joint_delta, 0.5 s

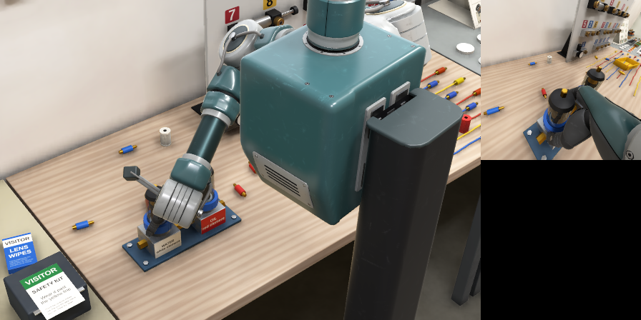R joints 65 4 -124 98 -146 101 11, 417 36 78, 41 17 -89, 38 -93 0, 57, tips 18 9 125, 24 81 126, 7 81 126, -10 43 56, -22 42 51. Torso joints 859. Base. Camera -480 708 1136, 55 -55 -63, -71 -71 1

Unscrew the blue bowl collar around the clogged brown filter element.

R393405722194697646725515t497494500i499509500m500509500r500498505l501498507 T498 B500500500
